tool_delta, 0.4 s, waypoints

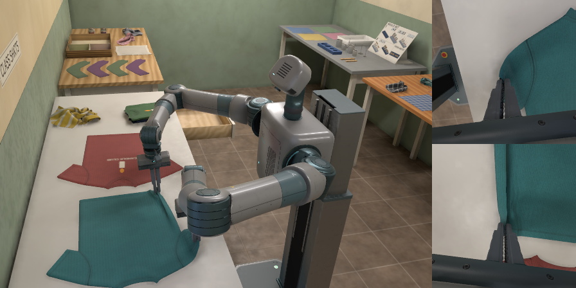R -209 1002 1393, 6 100 1, -97 6 -24, 4. L -30 977 1076, 5 100 1, -97 5 -24, 4. Base. Camera 1805, 2 49 87, 100 -4 0

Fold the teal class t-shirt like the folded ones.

R500515483513500500499 L501545447511501500501 B500500500
